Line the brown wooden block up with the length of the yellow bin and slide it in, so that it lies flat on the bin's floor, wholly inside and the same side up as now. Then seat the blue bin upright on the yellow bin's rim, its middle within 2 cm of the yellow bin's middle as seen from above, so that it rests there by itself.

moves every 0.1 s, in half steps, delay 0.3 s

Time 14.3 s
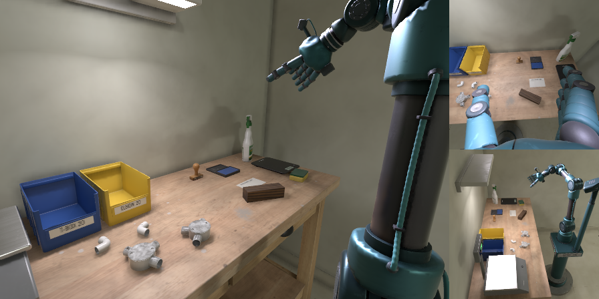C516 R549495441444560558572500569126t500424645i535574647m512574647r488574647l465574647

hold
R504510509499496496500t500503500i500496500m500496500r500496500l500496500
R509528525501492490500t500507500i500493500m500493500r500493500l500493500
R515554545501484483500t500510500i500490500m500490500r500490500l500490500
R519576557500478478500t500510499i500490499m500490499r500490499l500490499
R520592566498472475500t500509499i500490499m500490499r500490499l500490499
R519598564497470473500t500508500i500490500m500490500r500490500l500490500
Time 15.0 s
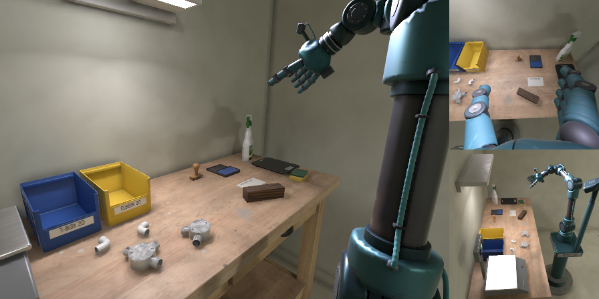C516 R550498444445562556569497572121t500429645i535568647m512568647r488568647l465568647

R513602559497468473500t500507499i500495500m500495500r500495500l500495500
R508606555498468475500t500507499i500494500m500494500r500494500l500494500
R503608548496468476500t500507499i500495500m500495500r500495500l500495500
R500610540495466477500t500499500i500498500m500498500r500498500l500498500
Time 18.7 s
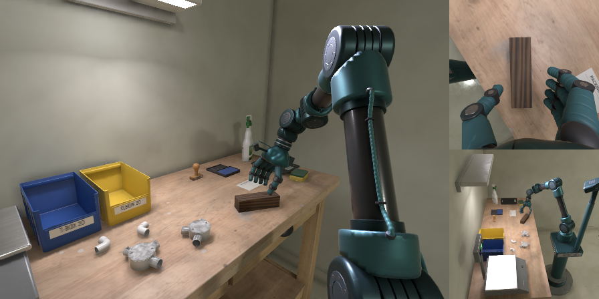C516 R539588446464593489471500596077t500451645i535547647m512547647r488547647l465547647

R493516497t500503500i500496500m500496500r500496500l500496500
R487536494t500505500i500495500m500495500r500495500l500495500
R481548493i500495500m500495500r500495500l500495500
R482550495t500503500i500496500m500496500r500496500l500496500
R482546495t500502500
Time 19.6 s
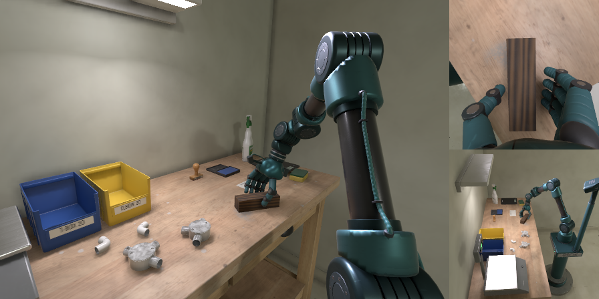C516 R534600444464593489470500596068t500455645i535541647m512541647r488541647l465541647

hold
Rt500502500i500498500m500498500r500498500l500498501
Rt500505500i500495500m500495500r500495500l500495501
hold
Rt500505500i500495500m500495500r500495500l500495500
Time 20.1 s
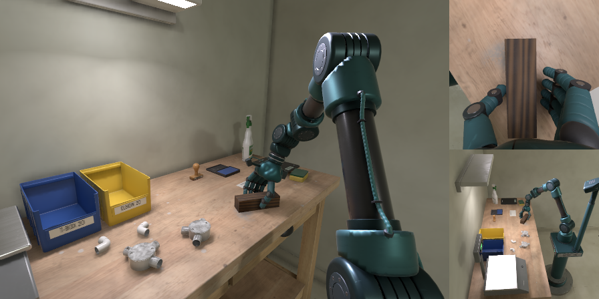C516 R534601444464593490470499596063t500458644i535540647m512540647r488540647l465540646

R499504498t500505500i500495500m500495500r500495500l500495500
Rt500505500i500495500m500495500r500495500
Rt500499500i500495500m500495500r500495500l500495500
Rt500499500i500495500m500495500r500495500
Ri500495500m500495500r500495500
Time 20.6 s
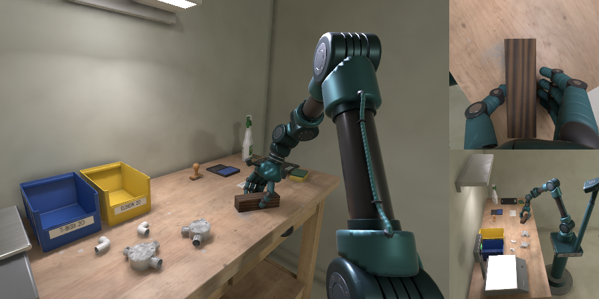C516 R533601445464593490470499596052t500463645i535533647m512533647r488533647l465539647

Ri500495500m500495500r500495500l500495500
Ri500495500m500495500r500495500
Ri500501500m500499500r500495500
Rt500506499i500499499m500499499r500499499l500498500
Rt500517497i500495499m500495499r500496499l500494500
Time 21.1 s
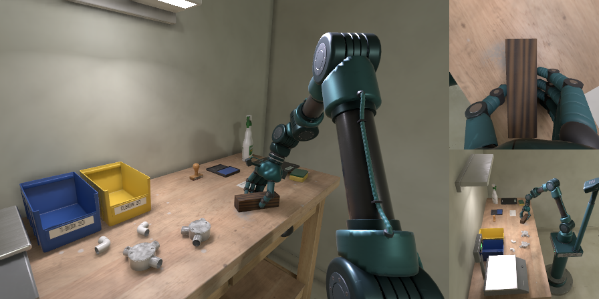C516 R533601445464593490470499596046t500462645i535527647m512527647r488527647l465538646

Rt500527493i500490498m500491498r500492498l500490499
Rt500527492i500489497m500490497r500489497l500488498
R501500497t500527492i500487497m500487497r500486497l500488499
R501478497i500486496m500485496r500484496l500496500
R500450500l500496500
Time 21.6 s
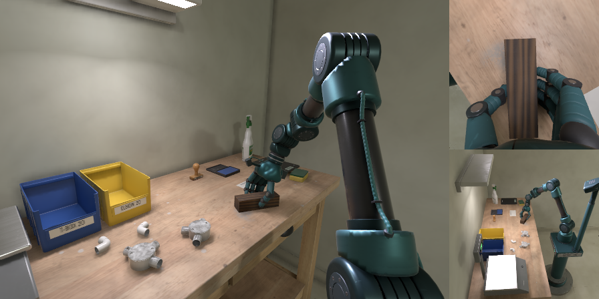C516 R533601445464593490470499595042t500466644i535526647m512527647r488527647l465534646

R500418500r500485496
R498396501500502500500
R492388498500504500500
R481390496498506501500
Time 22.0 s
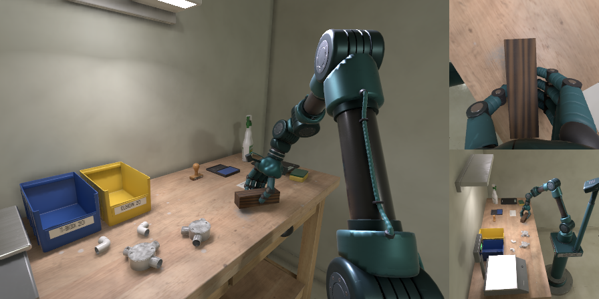C516 R533595444464593489470500596042t500466644i535526646m512526647r488527647l465528646

R460396490498510501500
R438410486500518500500
R415434480500524500500
R398456476501528502500
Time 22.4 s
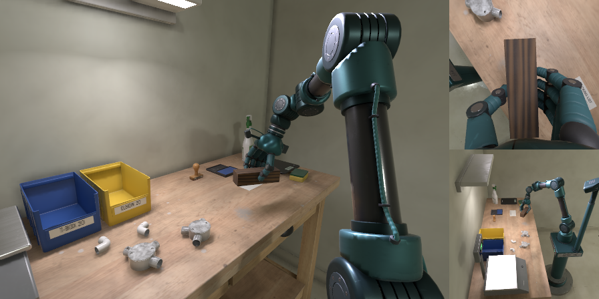C516 R531574444464593490474500596042t500466644i535526646m512526647r488527647l465528646

R390480475499532503500
R384494473500534500500
R383504475500534500500
R381506473500534500500
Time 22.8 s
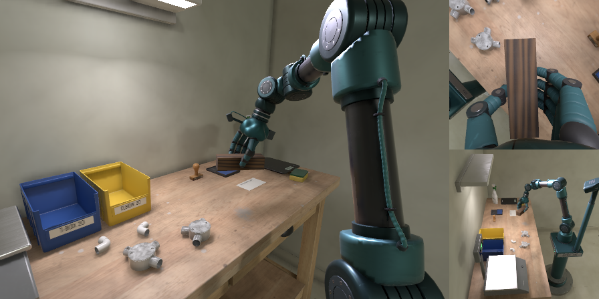C516 R513562440463593497490500600042t500466644i535526646m512526647r488527647l465528646

R384506473501534502500
R383508472501534502500
R383508472501534502500
R384508473500532500500
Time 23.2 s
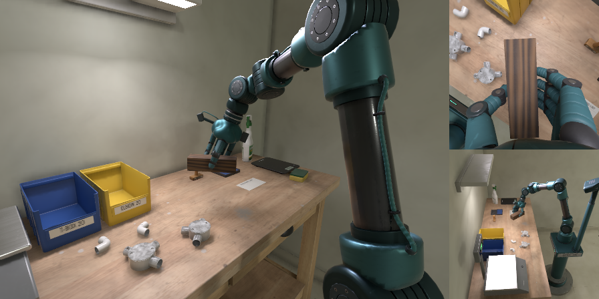C516 R490563435463593505514500599042t500466644i535526646m512526647r488527647l465528646

R383506475502532499500
R380508474503534501500
R380508471501534502500
R384508473501534502500
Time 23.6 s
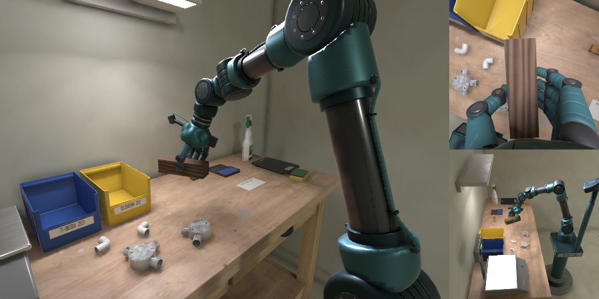C516 R467564429465593513536500593042t500466644i535526646m512526647r488527647l465528646

R390506475500532500500
R398506476500528500500
R419504482501522502500
R443504487501516502500
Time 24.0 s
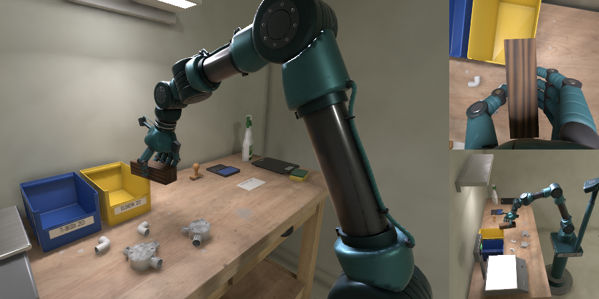C516 R443566424470593522557500582042t500466644i535526646m512526647r488527647l465528646

R471500493
hold
hold
hold
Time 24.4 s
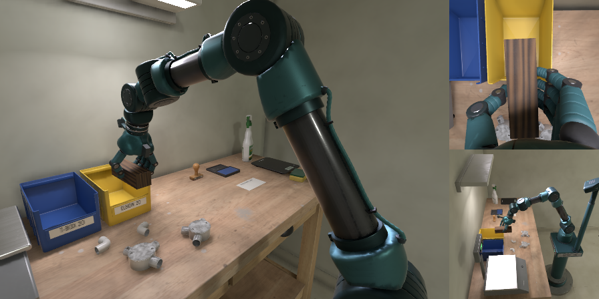C516 R429567420473593526568500573042t500466644i535526646m512526647r488527647l465528646

hold
hold
hold
R501498502
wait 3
R486508512500502500500
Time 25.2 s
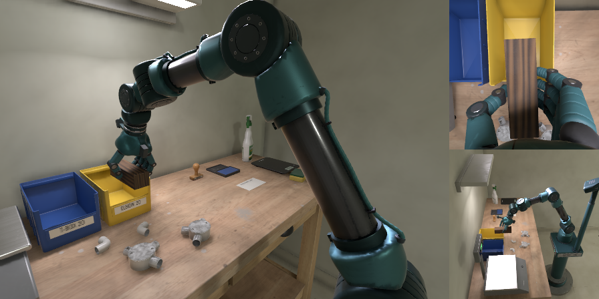C516 R428567420473593526568500573042t500466644i535526646m512526647r488527647l465528646

R470518527
R454530543
R445532551500502500500
R440538554
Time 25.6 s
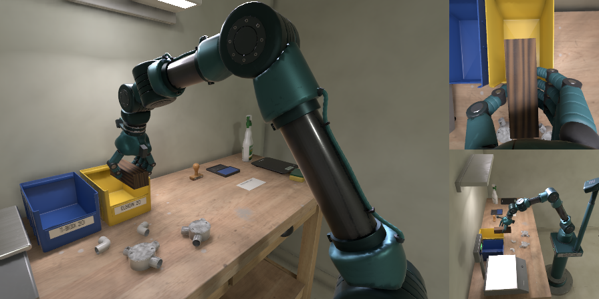C516 R426568422473593526569500572042t500466644i535526646m512526647r488527647l465528646

R442542553
R452548546503502501500
R461556535
R472560523501502502500
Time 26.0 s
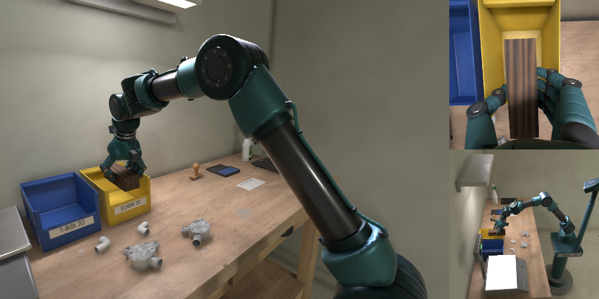C516 R416575432474593526570500572042t500466644i535526646m512526647r488527647l465528646

R482564517
R491560508
R495558503
R498544501
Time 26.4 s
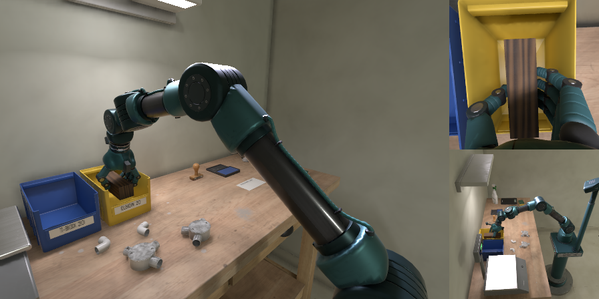C516 R408587438474593527571499571042t500466644i535526646m512526647r488527647l465528646

R500534500
R500522500
R500518500
hold
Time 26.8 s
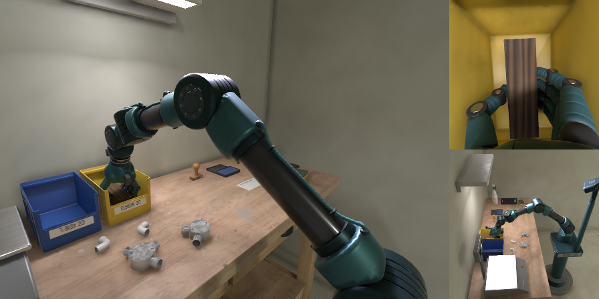C516 R407598439474593527571500571042t500466644i535526646m512526647r488527647l465528646

hold
R500502500
hold
hold
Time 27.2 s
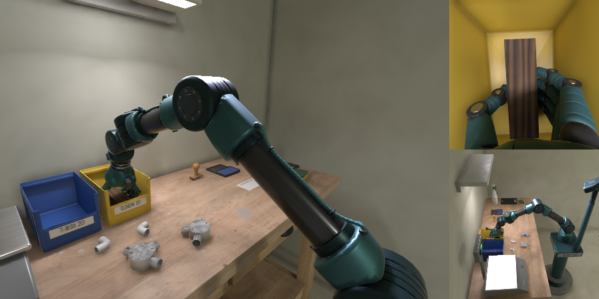C516 R407600439474593527571499571042t500466644i535526646m512526647r488527647l465528646

Rt500513497i500493498m500493498r500492498l500498499
R500500500t500501500i500499500m500499500r500499500l500499500
Rt500499500i500501500m500501500r500501500l500501500
R500498500
Rt500500499i500501500m500501500r500501500l500502500
Rt500499500i500501500m500501500r500501500l500502500
Rt500496500i500505500m500505500r500505500l500505500
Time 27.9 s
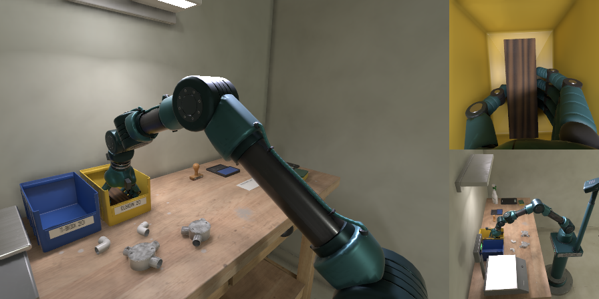C516 R407600439474593527571499571046t500464644i535527647m512528647r488528647l465529646

Rt500494500i500509500m500508500r500509500l500506501
Rr500507500
Rt500498501i500505500
R503488498t500501500
R507470493t500502500l500501500
R511442488
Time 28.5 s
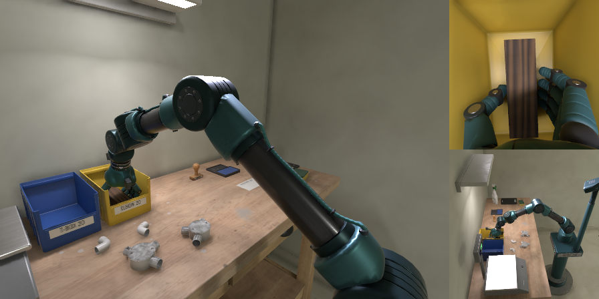C516 R407600439474593527571500571057t500460644i535534647m512534647r488535647l465535646

R516420485
R519404478502496499500
R522400468504488495500
R518412455507478493500
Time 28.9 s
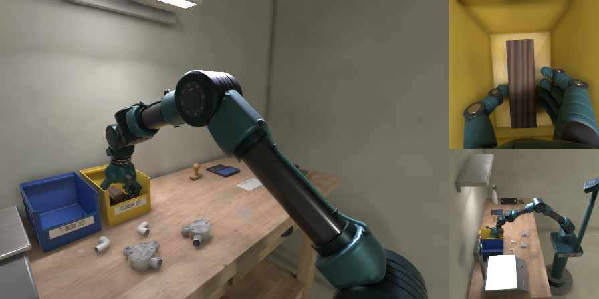C516 R408595438473593527571500571058t500460644i535536647m512536647r488536647l465536647

R512432446511470491500
R504454440514466488500
R496472440514464488500
R491484439514464488500
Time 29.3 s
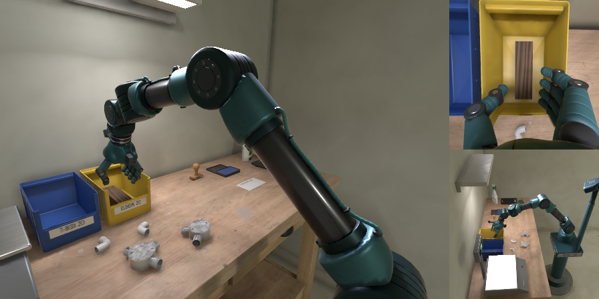C516 R412576432473592528565496576057t500460644i535536647m512536647r488536647l465536646

R489492440515464490500
R486496439515464490500
R486500442512464490500
R484502443512464490500
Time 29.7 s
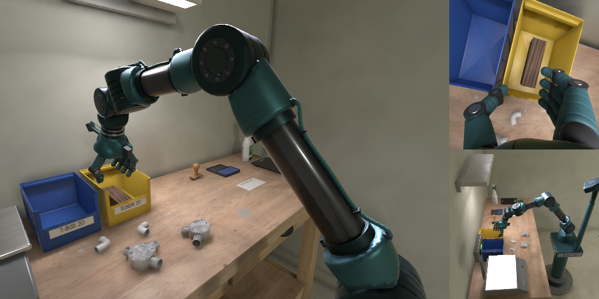C516 R412569420473592530544484588057t500460644i535536647m512536647r488536647l465536646

R486502442514464488500
R486502442515464490500
R485504445513464491500
R486506449513466491500
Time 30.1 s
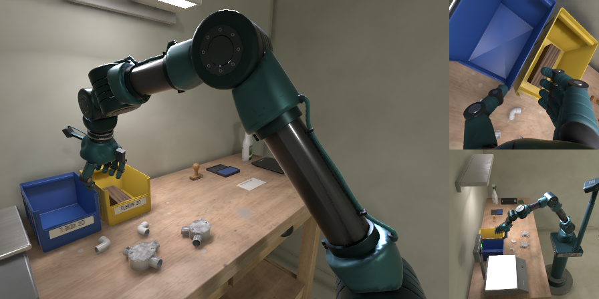C516 R410569409472590532519473594057t500460644i535536647m512536647r488536647l465536646

R486510457514466488500
R486514461514466488500
R486518468512466490500
R486522476513466491500
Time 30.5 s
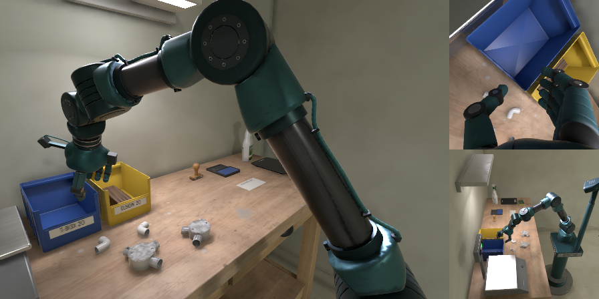C516 R407569398469589534494463593057t500460644i535536647m512536647r488536647l465536646

R485526481513466491500
R486530486512468492500
R487534492511468491500
R488536496511470491500
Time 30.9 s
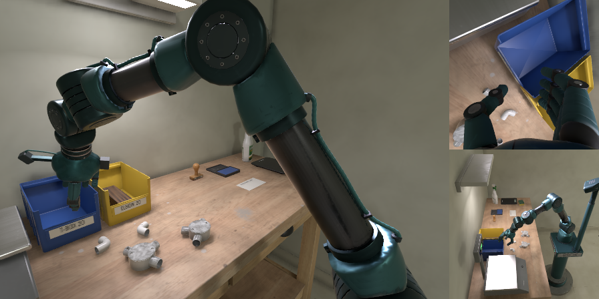C516 R404573391468588535470456584057t500460644i535536647m512536647r488536647l465536646

R487538499512470492500
R489534502510474493500
R493528504508480494500
R495518503505488497500
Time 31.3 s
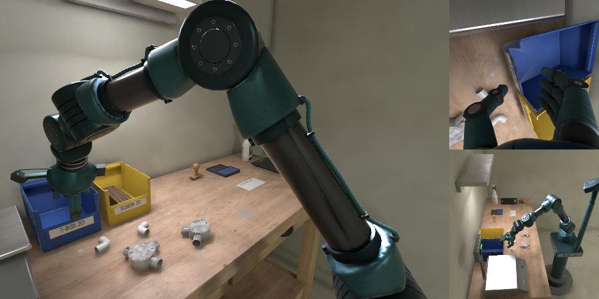C516 R401579389466587534449452571057t500460644i535536647m512536647r488536647l465536646

hold
hold
hold
hold
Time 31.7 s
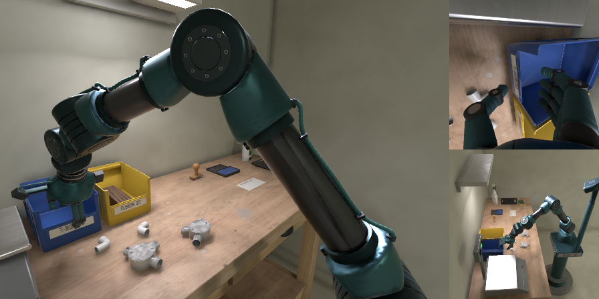C516 R400585389464587534438450560057t500460644i535536647m512536647r488536647l465536646

R497514502t500502500i500498500m500498500r500498500l500498500
R495528503t500505500i500495500m500495500r500494500l500495500
R495540503t500509500i500491500m500491500r500491500l500491500
R495538503t500511500i500489500m500489500r500489499l500489500
R495536503t500512500i500488500m500488500r500488499l500488500
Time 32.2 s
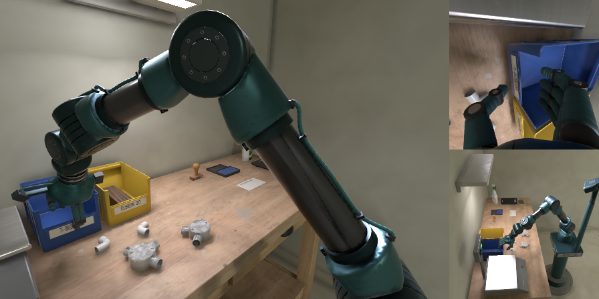C516 R399587390464587534437450560056t500461644i535536647m512535647r488536647l465535647

R495528503t500512500i500495500m500494500r500494500l500495500
R497518502t500505500i500495500m500495500r500495500l500495500
Rt500505500i500496500m500497500r500497500l500496500
R502500499500502500500i500498500r500499500l500499500
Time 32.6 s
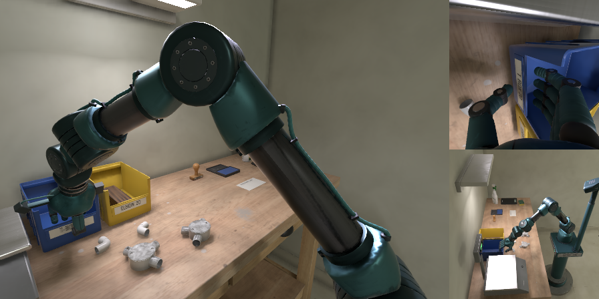C516 R398594390464587534438450560034t500471644i535523647m512523647r488523646l465523647

Rt500510497i500496499m500495499r500496499l500496499
Rt500502500i500499500m500499500r500499500l500499500
Rt500504500i500496500m500497500r500496500l500496500
Rt500503501i500496500m500495500r500496500l500496500
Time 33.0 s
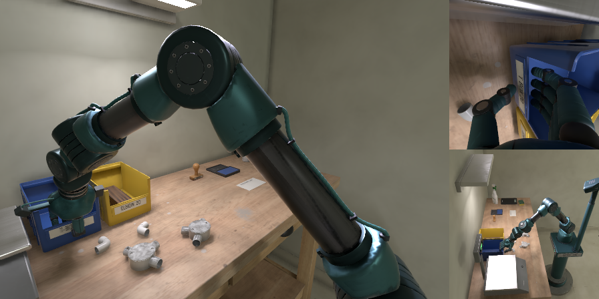C516 R398595390464587535438450560025t500476644i535520647m512520647r488520647l465520647

Ri500495500r500496500l500495500
Rt500504500i500495500m500495500r500495500l500495500
Rt500504500i500495500m500495500r500496500l500496500
Rt500504500i500495500m500495500r500495500l500495500
Rt500504500i500495500m500495500r500495500l500495500
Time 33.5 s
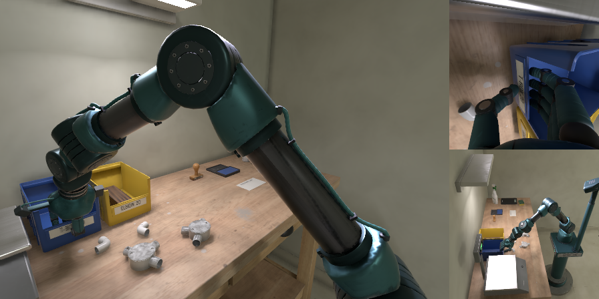C516 R398595390464587535438450560015t500481644i535515647m512514647r488516646l465516646

Rt500504500i500495500m500495500r500495500l500495500
Rt500499500i500495500m500495500r500495500l500495500
R498500501t500499500i500496500r500495500l500495500
Rt500506498i500498499m500498499r500499499l500499499
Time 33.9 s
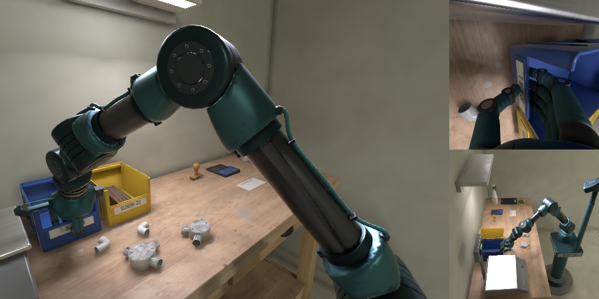C516 R398595390464587535438450560007t500485644i535510647m512509647r488510646l465510647

Rt500508497r500500499
R502496499504500502500t500509497i500498499m500498499r500499499l500499499
R503486498508500509500t500509497m500497499r500498499l500498499
R504470495514500514500i500497499m500496498r500497499l500497499
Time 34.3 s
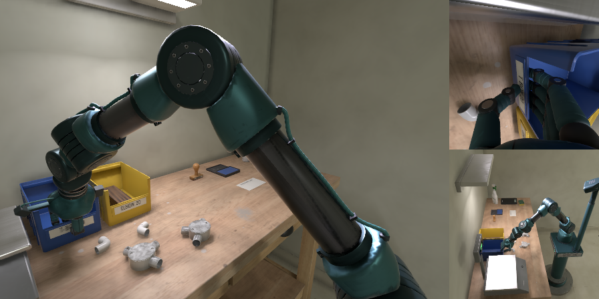C516 R398595391464587535438450560002t500485644i535505647m512505647r488506647l465506647

R504458495520500520500t500509497i500496498m500495498r500496499l500496499
R504438495522500522500t500509496r500495498
R505416497520500520500t500510496i500494497m500494497l500495498
R502394496515500516500t500511496m500492497r500493497l500493497
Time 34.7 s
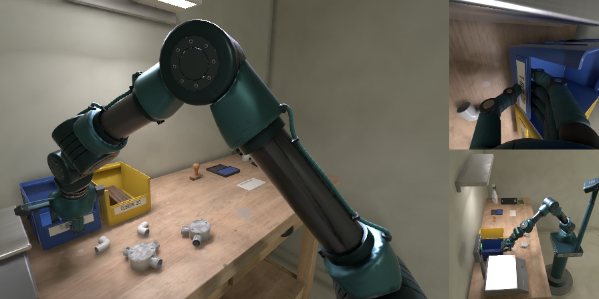C516 R398593390460583539441444558001t500487644i535506647m512506647r488507646l465507646

R501388497
R507394507t500512495i500492496m500492496l500492496
R518400519
R538424540503504501500t500514494m500491495r500492496
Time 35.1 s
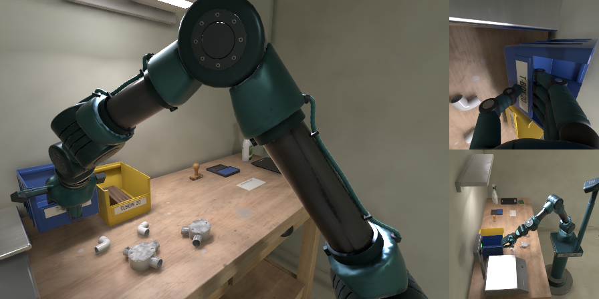C516 R399577390450572548449430550002t500487644i535507647m512507647r488508647l465508647

R556460559503506501500
R568486575501508502500t500515494m500491496r500491496l500491496
R575496580502508503500
R574500576t500516493i500491496m500490496
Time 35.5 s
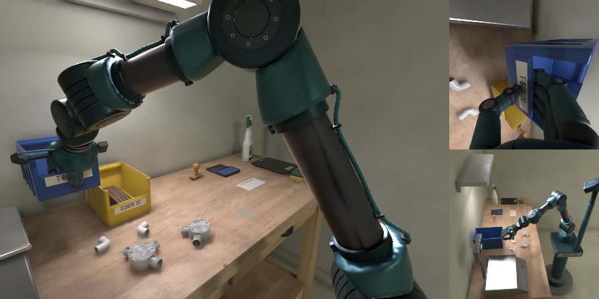C516 R402558393450571549449430550001t500487643i535507647m512507647r488508647l465508647

R568508570504504502500t500517492m500490495l500491496
R560512561504504502500
R543516543t500519492i500490496m500489495r500490496l500490496
R527514526
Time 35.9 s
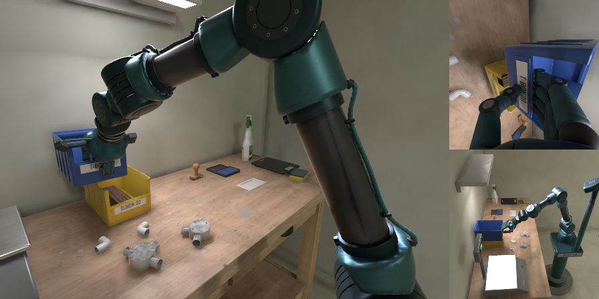C516 R416557408452571552452429552001t500487643i535507647m512507647r488507647l465507647

Rt500520491i500489495r500490495l500490495
R502500503t500521490m500488494r500489495
R500498500
Rt500522489i500488494m500487494l500489495
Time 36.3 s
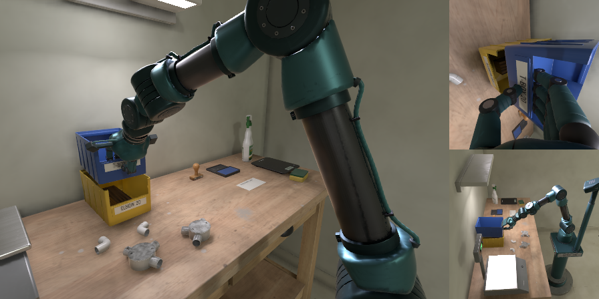C516 R425560418453570553453429552001t500488643i535507647m512507647r488507647l465507647

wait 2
R499498498
hold
R499498498
hold
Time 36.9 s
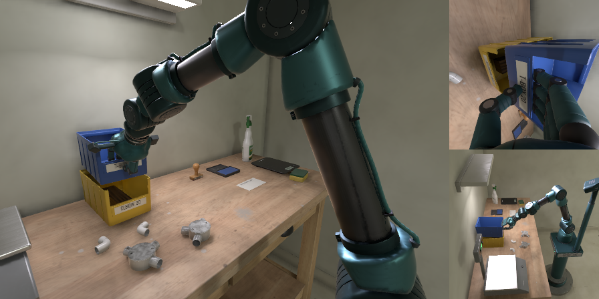C516 R426560418453570553453429552001t500488643i535506647m512506647r488507647l465507647

hold
R500510500504500502500
R500522500505500504500
R500526500505500504500
R501518502
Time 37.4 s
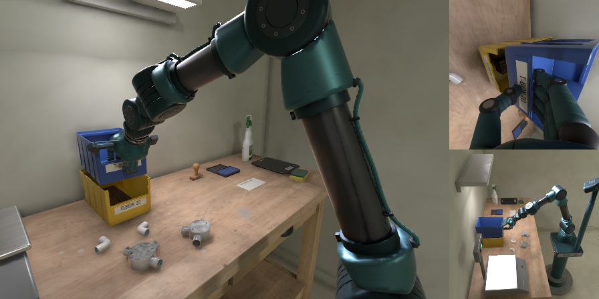C516 R425560418453570553453429552001t500488643i535506647m512506647r488507647l465507647

R500510500
hold
hold
Rt500521490i500488494r500488494
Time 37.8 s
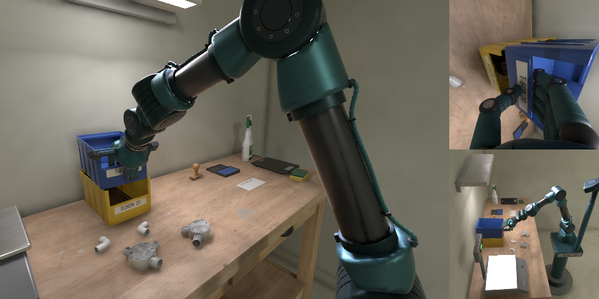C516 R425565418452569554454427551000t500488643i535506647m512506647r488507647l465507647

hold
R500502500500500500500t500511495i500494497m500493497r500494497l500494497
R500500500t500500499i500500501m500499500r500500501l500500501
R500500500502500499500t500499500i500501500m500501500r500501500l500501500
R500498500t500499500
Rt500499500i500500499m500500499r500501499l500501499
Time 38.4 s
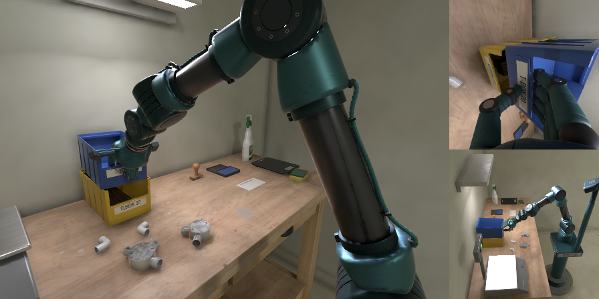C516 R425565418452569554454428551000t500488643i535506647m512506647r488507647l465507647

R500498500t500498500i500501499m500501499
R500498500t500494500i500505499m500505499r500505499l500505499
R500496500t500488501i500512499m500512499r500510499l500510499
R502486499t500483501i500515499m500515499r500515499l500514499
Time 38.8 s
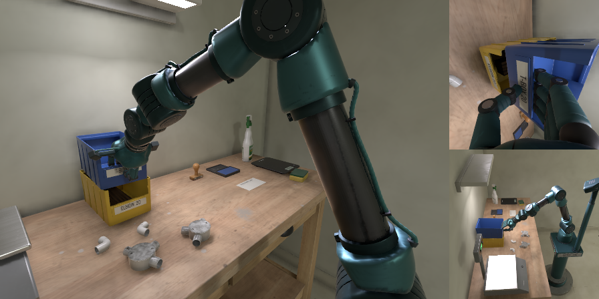C516 R425565418452569554454428551004t500487643i535508647m512508648r488509647l465509647

R506470494t500484501i500514500m500514500r500514500l500513500
R515452483495500496500t500486501i500512501m500512501r500512501l500512501
R526440471489500491500t500488501i500511501m500511501r500511501l500511501
R536432460483500485500t500488500i500511500m500511500r500511500l500512500
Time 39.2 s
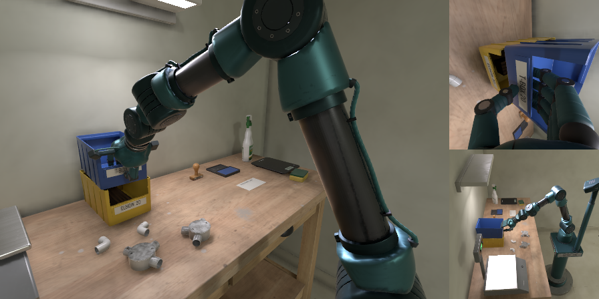C516 R425564418452569554454427551021t500478644i535518646m512518646r488518646l465518646

R542434451478500481500t500487500i500512500m500512500r500512500l500512500
R545436449475502480500t500487500i500511500m500511500r500511500l500511500
R543442450475502480500t500491500
R535452458479500483500t500495500
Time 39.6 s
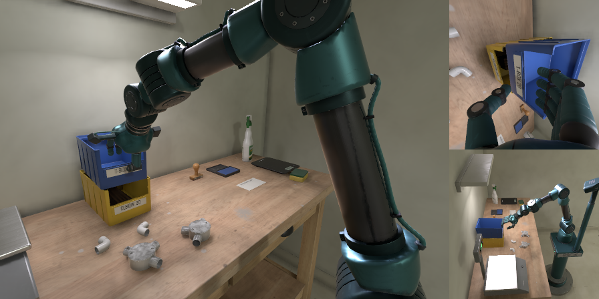C516 R430553413456574550450433555049t500465645i535532647m512532647r488532647l465532647

R525466469484500487500t500499500
R516478480491500489500
hold
hold
